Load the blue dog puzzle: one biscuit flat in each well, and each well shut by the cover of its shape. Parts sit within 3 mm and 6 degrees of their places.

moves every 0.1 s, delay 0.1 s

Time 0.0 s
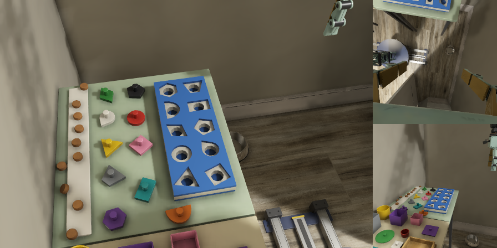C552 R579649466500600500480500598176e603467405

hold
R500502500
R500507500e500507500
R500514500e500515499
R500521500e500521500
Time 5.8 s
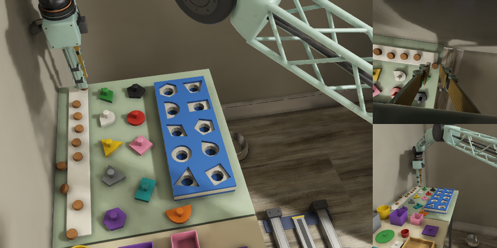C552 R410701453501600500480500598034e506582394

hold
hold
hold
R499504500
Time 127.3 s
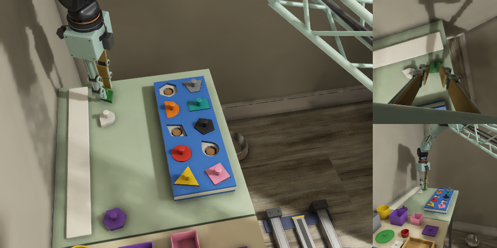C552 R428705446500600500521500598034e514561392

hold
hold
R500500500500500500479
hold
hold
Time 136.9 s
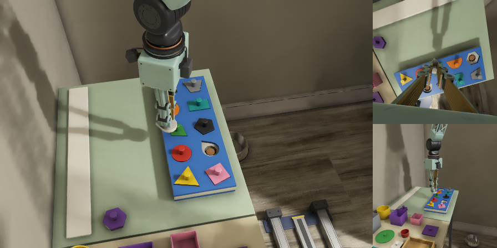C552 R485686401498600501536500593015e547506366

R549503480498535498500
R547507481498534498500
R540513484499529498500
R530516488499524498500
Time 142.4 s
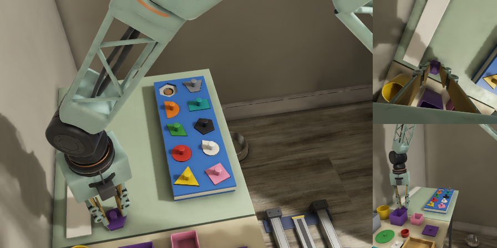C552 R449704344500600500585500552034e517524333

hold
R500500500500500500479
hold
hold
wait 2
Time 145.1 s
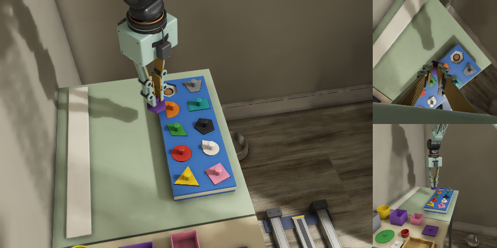C552 R472687428500600499565501576016e541520383

R512509544502495500500
R510515535502496500500
R507516523502497500500
R503514510
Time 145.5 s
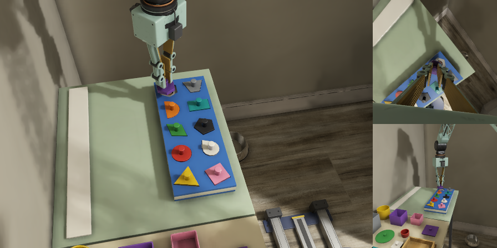C552 R476691445500600498560501580016e542526393

R500510502
hold
R500500500
hold
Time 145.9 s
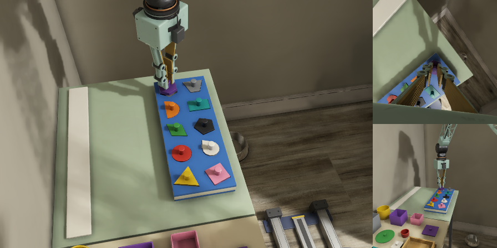C552 R477695447500600500559500581016e541527393

hold
R500503500
R500507500500501500500
R500508500
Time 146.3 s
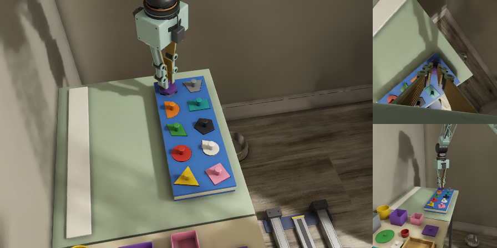C552 R477695447500600500559500580016e541528394

R500506500
R500507500
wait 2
R500505500
R500503500
R500502499500499500500
hold
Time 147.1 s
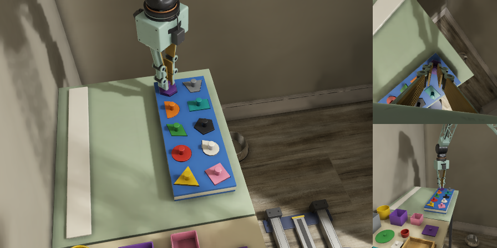C552 R477696447500600500560500580016e541528394

R500504499
R500507499
hold
hold
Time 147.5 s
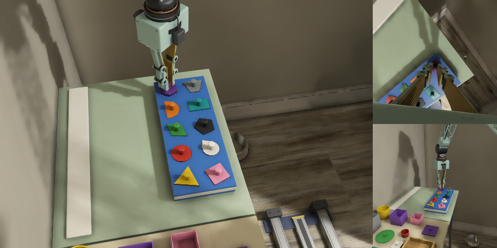C552 R477697446500600500559500580016e541528394

hold
hold
R500501500500500500518
hold
hold
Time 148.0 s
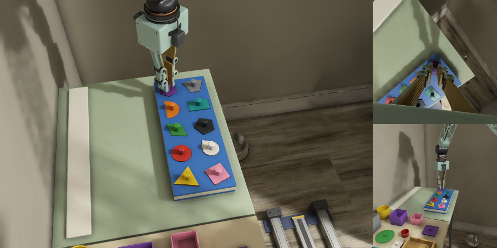C552 R477698446500600500559500581017e540529394

hold
hold
hold
R500490500
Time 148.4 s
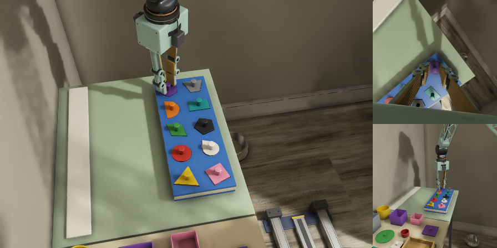C552 R477698446500600500559500581034e540529394

R501479499500500500540
R507465496500500500540
R514459493500500500540
R519456491500500500540
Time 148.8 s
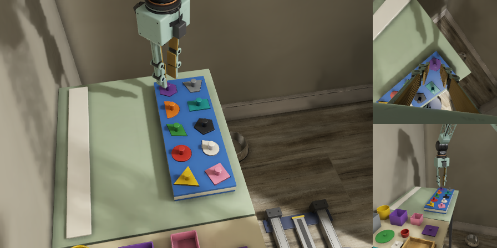C552 R480685445499600500559500581051e546520389

R521457490500500499540
R520464491499500499534
R516471493
R510481495
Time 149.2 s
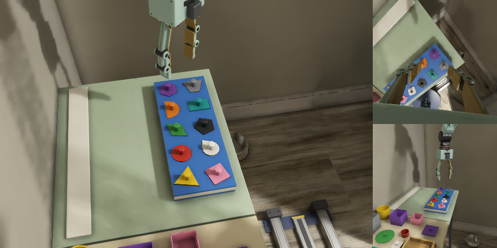C552 R488670441498600501559500581099e557508383

R506489496
R503496498
R501499500
hold
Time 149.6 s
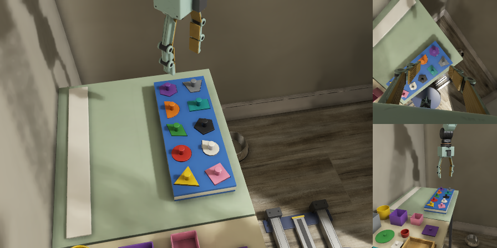C552 R489666440499600500559500581099e559506381

hold
hold
hold
hold
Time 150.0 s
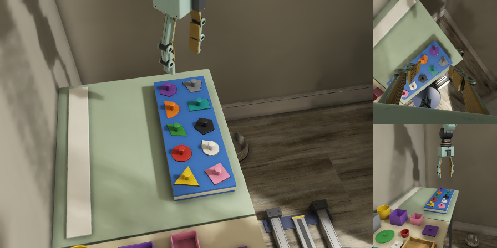C552 R489666441500600500559500581099e558506382

hold
hold
hold
hold
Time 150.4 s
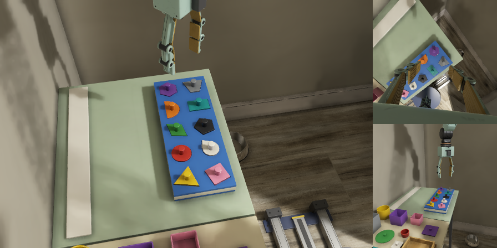C552 R489666441500600500559500581099e558506382

done
